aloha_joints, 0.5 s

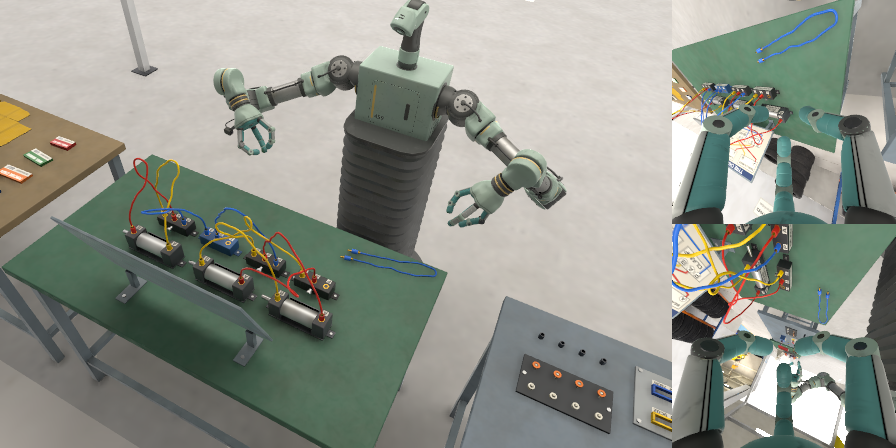R joints 42 56 -5 112 -114 112 30, 464 -277 351, 31 70 -64, -91 41 0, 28, tips 0 -22 133, 19 11 133, -19 11 133. L joints 47 62 -11 111 151 -131 20, 429 331 330, 19 -51 -84, -29 79 -55, 40, tips 0 28 147, 25 -14 147, -24 -14 147. Torso joints 438. Base. Camera 1432 398 1234, -64 -28 -71, -44 89 6
[0.820, 1.090, -0.197, 1.929, 2.634, -2.283, 0.340, 0.28, 0.000, 0.028, 0.147, 0.025, -0.014, 0.147, -0.024, -0.014, 0.147, 0.731, 0.971, -0.083, 1.948, -1.996, 1.963, 0.521, 0.20, 0.000, -0.022, 0.133, 0.019, 0.011, 0.133, -0.019, 0.011, 0.133, 0.438, 0.000, 0.000, 0.000]

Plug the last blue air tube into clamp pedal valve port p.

[0.825, 1.088, -0.202, 1.931, 2.633, -2.283, 0.345, 0.28, 0.000, 0.029, 0.147, 0.025, -0.015, 0.147, -0.025, -0.015, 0.146, 0.728, 0.973, -0.081, 1.944, -1.994, 1.963, 0.515, 0.20, 0.000, -0.022, 0.133, 0.019, 0.010, 0.133, -0.019, 0.011, 0.133, 0.438, -0.019, 0.125, 0.004]
